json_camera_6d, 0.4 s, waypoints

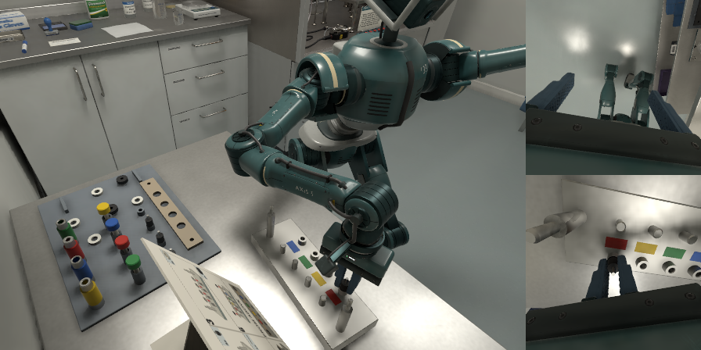R 158 207 617, -2 77 64, -80 -40 45, 15. L 634 -162 723, -3 77 63, -94 20 -28, 110. Base. Camera 606, 3 -77 -63
{"right": {"position": [0.158, 0.207, 0.617], "rotation": [-0.603, 0.499, -0.622, -0.797, -0.397, 0.454], "gripper": 0.015}, "left": {"position": [0.634, -0.162, 0.723], "rotation": [0.348, 0.600, -0.720, -0.937, 0.201, -0.285], "gripper": 0.110}, "base": [0.000, 0.000, 0.000]}

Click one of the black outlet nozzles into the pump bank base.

{"right": {"position": [0.158, 0.205, 0.615], "rotation": [-0.603, 0.502, -0.620, -0.798, -0.395, 0.456], "gripper": 0.000}, "left": {"position": [0.634, -0.162, 0.723], "rotation": [0.347, 0.600, -0.720, -0.937, 0.201, -0.284], "gripper": 0.110}, "base": [0.000, 0.000, 0.000]}
